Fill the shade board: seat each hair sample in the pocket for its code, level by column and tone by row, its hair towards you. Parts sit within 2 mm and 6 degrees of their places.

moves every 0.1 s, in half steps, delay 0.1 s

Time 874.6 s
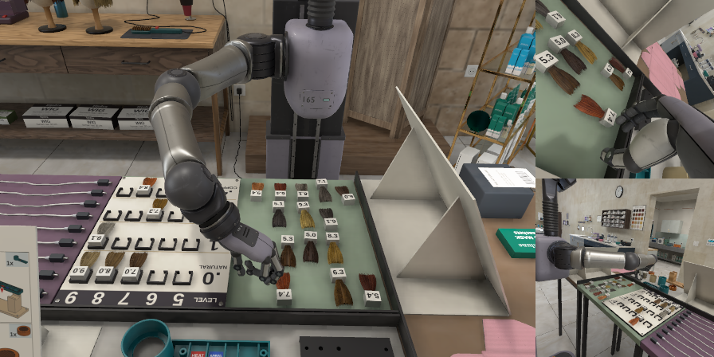C535 R504629359499600501599501488034t513516605i520562606m505562606r492534555e466579429

R546522500498474498500
hold
R508504501
hold
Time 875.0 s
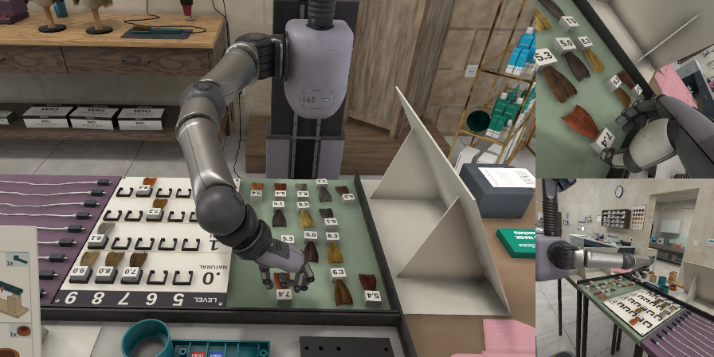C535 R512633359500600500600500503034t513516605i520562606m505562606r492534555e473581426

hold
hold
R502514502
R502528502
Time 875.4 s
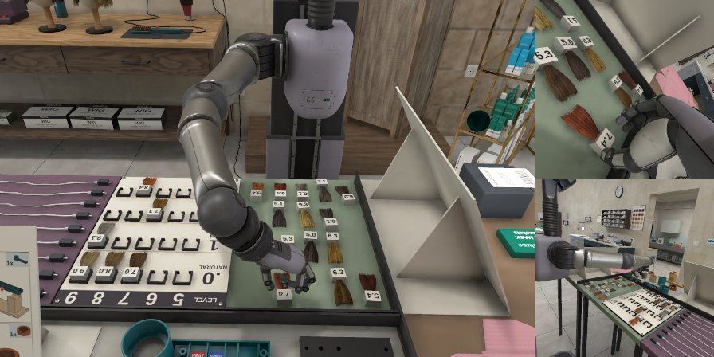C535 R512633358500600500600500503034t513516605i520562606m505562606r492534555e473581426

R502534502
R502532502t500505500i500495500m500495500
R502522502t500506500i500494500
Rt500506500i500494500m500494500
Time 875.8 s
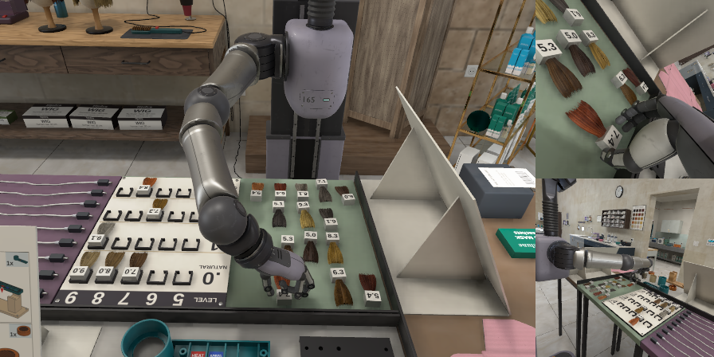C535 R512638358500600500600500503029t513518605i520560606m505560606r492534555e474584426

Rt500505500i500494500m500494500
Rt499500500i500499500m500497500
Rt500505499i499497499m500498499
Rt500508498r500500498
R500500502t501509498i499496499m500497499
Rr500500497
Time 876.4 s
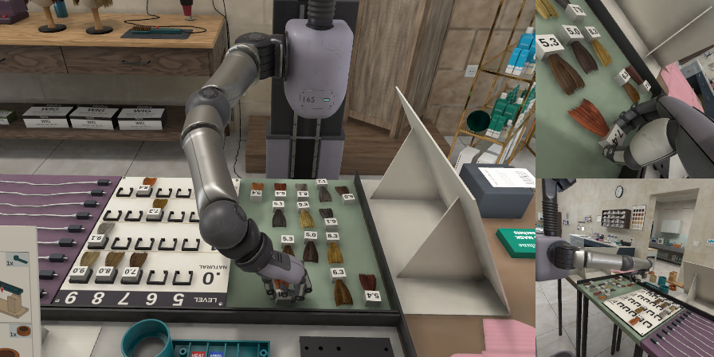C535 R512639358500600500600500503022t513521605i520556605m505556605r492534554e475584426

R502498502m500496499
R502488502r500500498
R502476502
R499454504
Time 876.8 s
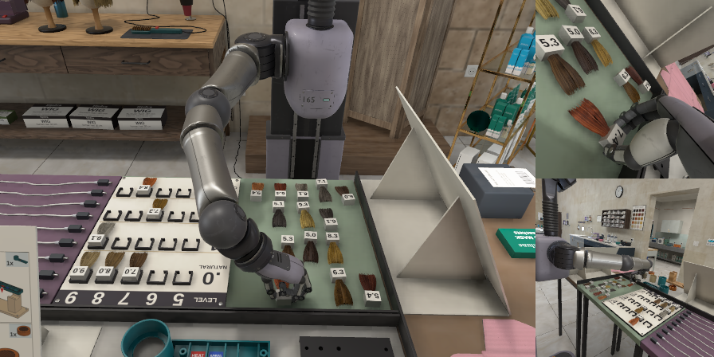C535 R512639358500600500600500503022t513521605i520556606m505556606r492534551e474584426

R495436509r500501498
R481428525
R464432543e420470533
R437448571502502500500
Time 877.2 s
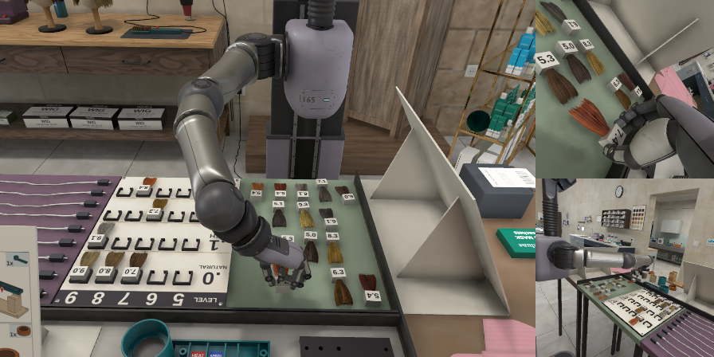C535 R510629361500600500600500503022t513521605i520556606m505556606r492535549e468578428

R414466595
R395482614
R386490627500502500500
R381496634
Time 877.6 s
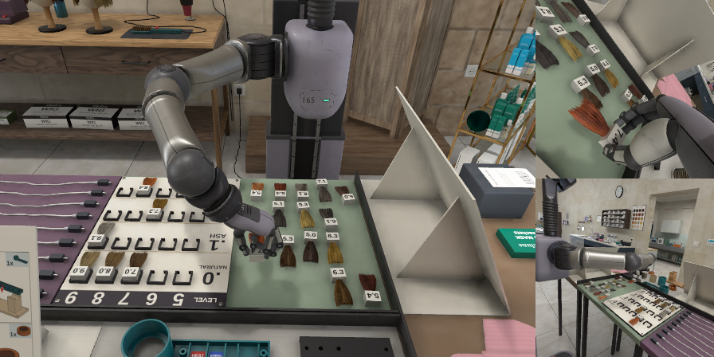C535 R495625376500600500600500502022t513521605i520556606m505556606r492535549e448576442

R380498638500502500500
R378500638502502500500
R376500639502502500500
R376500637502502500500
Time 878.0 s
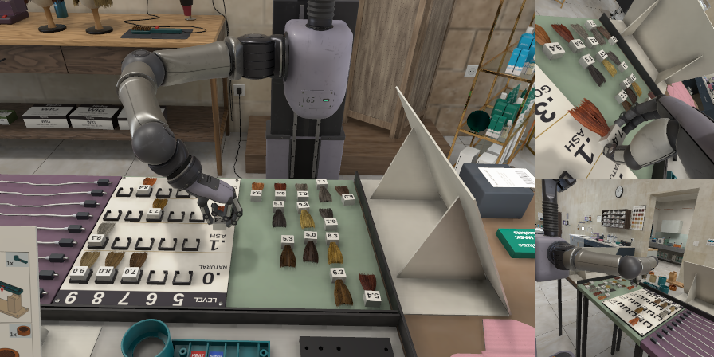C535 R477625396500600500600500501022t513521605i520556606m505556606r492535549e433576463

R376500637502502500500
R378504636502502500500
R379510634502502500500
R390522622502502500500
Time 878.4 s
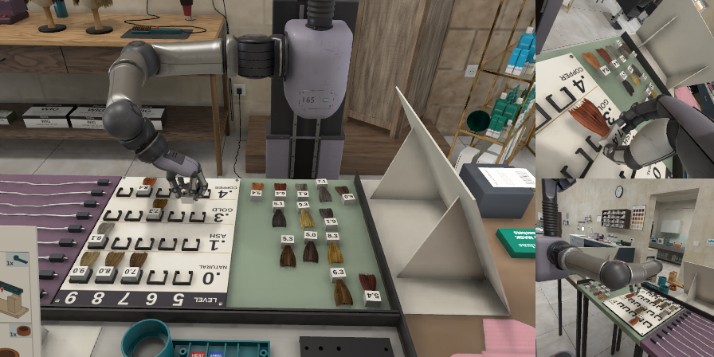C535 R458625416500600500600500499022t513521605i520556606m505556606r492535549e426578486

R404532606502502500500e499510605
R428536579e502500574
R451532555e505498548
R472520530
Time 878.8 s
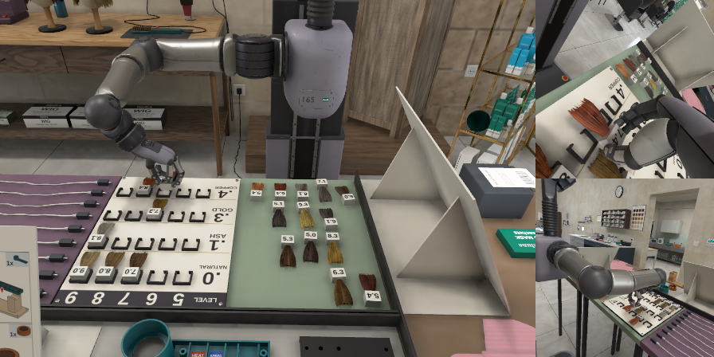C535 R445630430501600500600499498022t513521605i520556606m505556606r492535549e427579500

hold
hold
hold
hold
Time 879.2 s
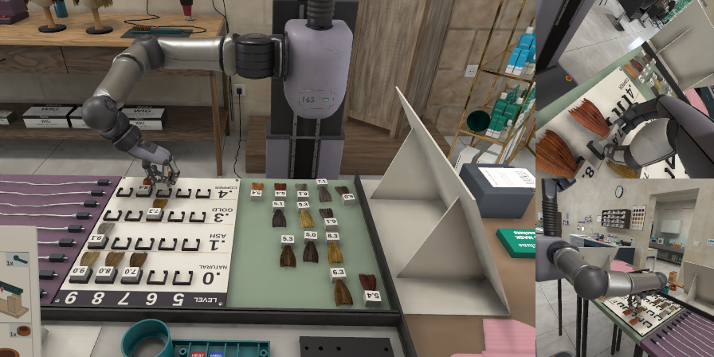C535 R443632432501600501600499498022t513521605i520556606m505556606r492535549e427579502

hold
hold
hold
R502500498
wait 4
R502508500t500507498i500496499
R502516500500498498500
R502522500
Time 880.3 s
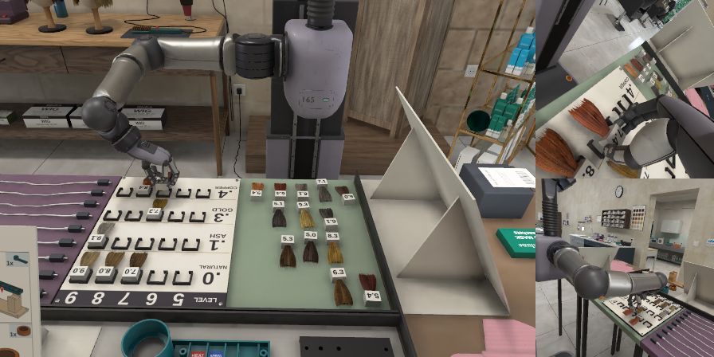C535 R443632432501600501600499498022t513521605i520556606m505556606r492535549e427579501

R502522500
R502518500
R504514501t500505499i500497499m500497499
R504510501t500502500i500499500m500499500
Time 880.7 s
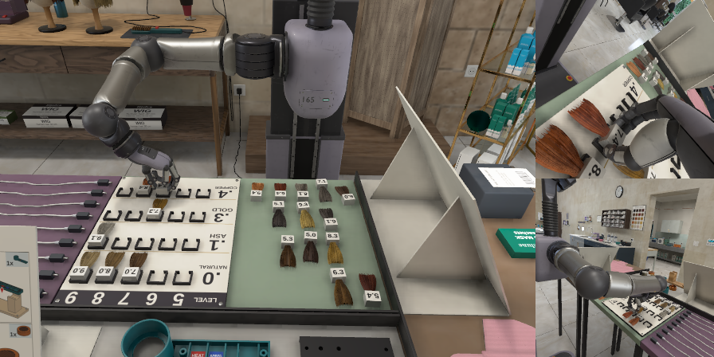C535 R443636432502600501600498499022t513521604i520556605m505556606r492535549e427579500

R502506500t500499500i500501500m500501500
Rt500498500i500503500m500502500
Rt500497500i500504500m500504500
R502500500t500496500i500505500m500505500
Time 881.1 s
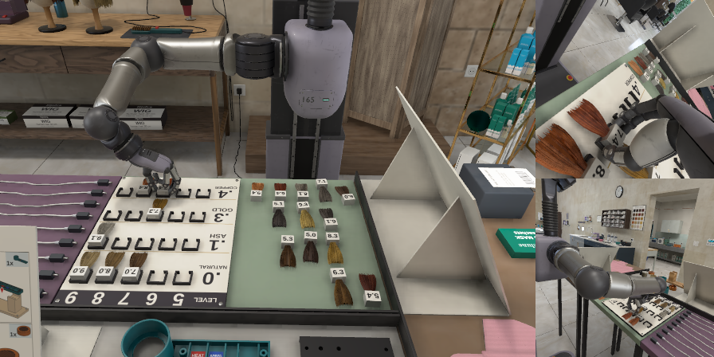C535 R443637432502600501600498499026t513519605i521558605m505558606r492535549e427579500

Rt500497500i500504500m500505500r500499503
Rr500499504
Ri499501500r500499505
R502498500
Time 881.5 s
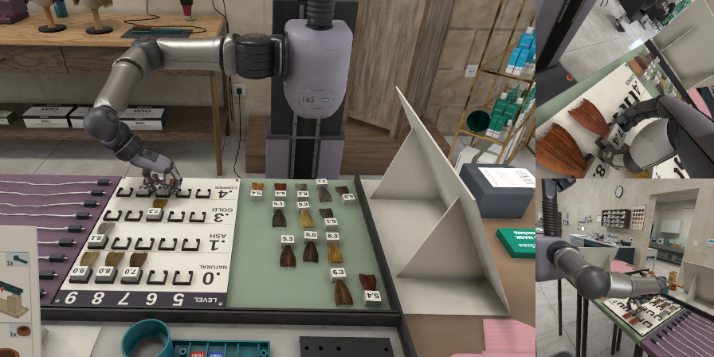C535 R443637432502600501600498499034t512516605i521562606m505563606r492534552e427579500

R502490500
R504478499m500499500
R514460500r500500501
R532446500
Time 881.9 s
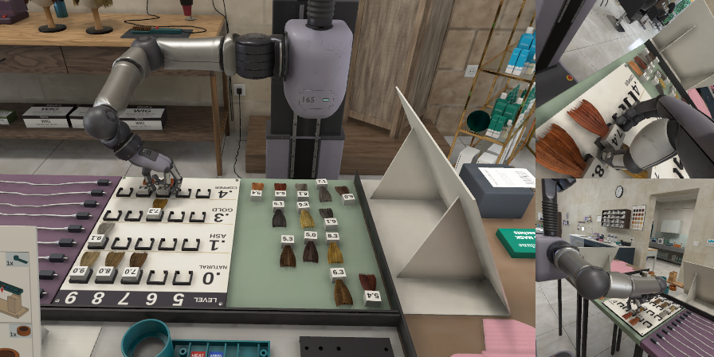C535 R443635432502600501600498499034t512516605i520562606m505563606r492533555e427579501

R563442499
R597446499
R633462498
R659476498
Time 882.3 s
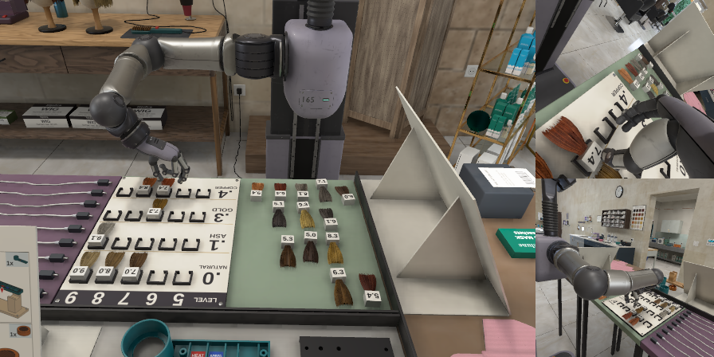C535 R453627432501600500600499499034t512516605i520562606m505562606r492533556e427579502

R677488497500500500500
R688496498
R692498499498500500500
R694500499
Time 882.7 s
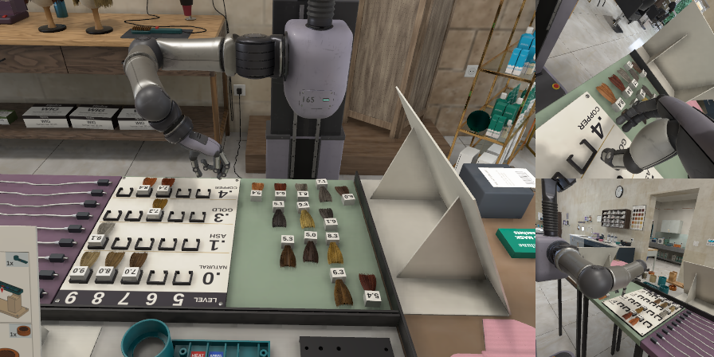C535 R478625431500600501600500499034t512516605i520562606m505562606r492533556e426579494

R692504499
R690512500
R674526500e537498349
R652536501500500498500e545506358
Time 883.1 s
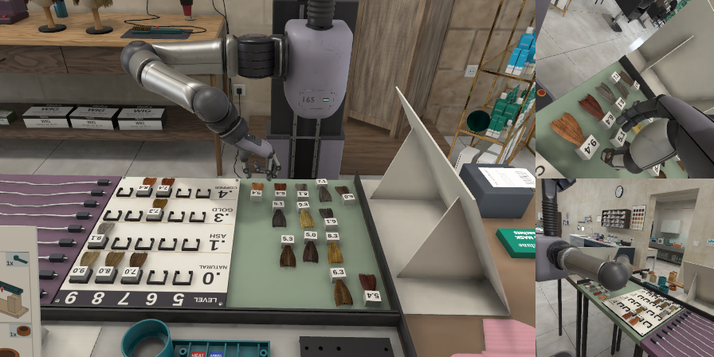C535 R507626431499600500600501499034t512516605i520563606m505562606r492533556e429577473

R617540502e545512389
R583536503
R549526501
R525514503500500500500
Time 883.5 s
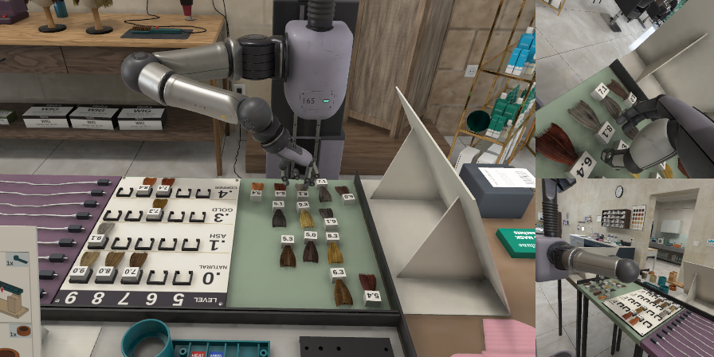C535 R524632431500600500600500499034t512516605i520563606m505562606r492533556e435579459

hold
hold
hold
hold
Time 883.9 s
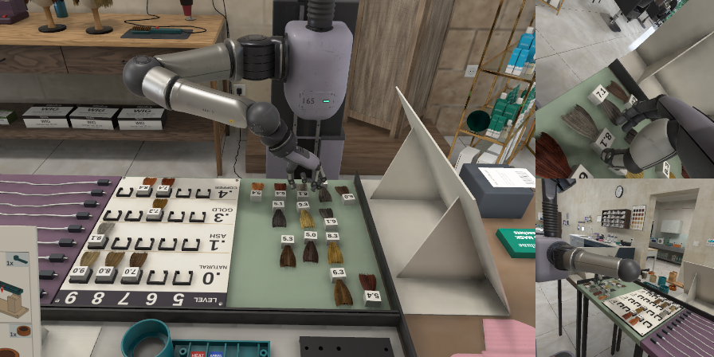C535 R526633431500600500600500499034t512516605i520562606m505562606r492533556e436579457

R502514500
R502530500
R502536500
R502534500t500504500i500495500m500495500
R502522500t500505500m500494500
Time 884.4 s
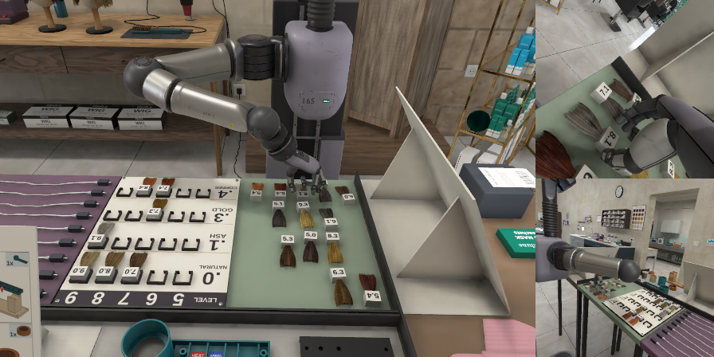C535 R526637431500600500600500499034t512516605i520562606m505562606r492533556e436580457

R502514500t500505500i500494500m500494500
Rt500505500i500494500m500494500
Rt500499500i500494500m500499500
Rt500502499i500499499m500498499
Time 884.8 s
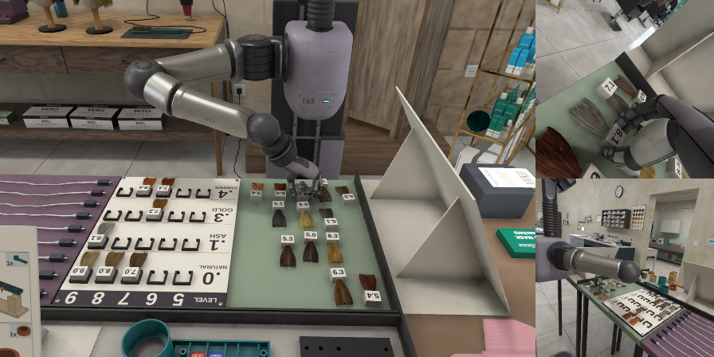C535 R526639431500600500600500499023t513520605i520556606m505556606r492533556e436581456

Rt501507498i500498499m500497498r500501498
Ri500499499r500500497
hold
R502498502i500498499r500500498
